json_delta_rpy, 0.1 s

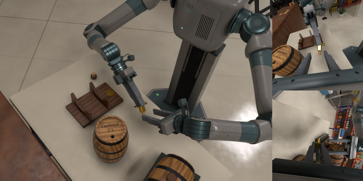R 565 4 164, 15 80 -58, 12 57 81, 21. L 598 78 183, -14 -78 -61, -96 27 -12, 52. Base. Camera 1167 328 1101, -54 -32 -78, -59 80 8

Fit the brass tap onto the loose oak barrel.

{"right": {"position": {"x": 5.1, "y": -7.2, "z": 10.3}, "rotation": {"roll": -0.4, "pitch": 3.6, "yaw": -5.6}, "grip": 0.00}, "left": {"position": {"x": 11.5, "y": 9.6, "z": 9.6}, "rotation": {"roll": 1.8, "pitch": 1.1, "yaw": 5.2}, "grip": 0.63}}
